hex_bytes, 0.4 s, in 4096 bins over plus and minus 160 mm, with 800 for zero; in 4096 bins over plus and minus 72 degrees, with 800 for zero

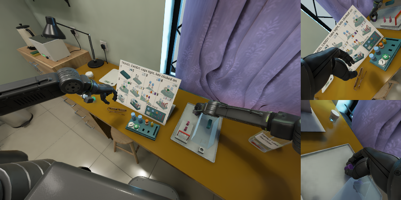R 309 600 409, 1 100 0, 13 0 99, 9, tips 13 28 104, 19 49 105, 4 50 105, -8 35 48, -18 34 44. L -197 407 351, 0 100 0, -68 0 -73, 20, tips 12 -23 104, 20 -56 105, 6 -56 105, -9 -34 56, -18 -33 50. Base. Head 14 49. Camera 1371, 0 75 66, 100 0 0

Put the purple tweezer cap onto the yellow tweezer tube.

8307CE500800800800FFF8008008008008008008008008008008008008008008007FE7FD7FE7FF80180EBEC800800800800800800800800800800800800800800800800800800800800
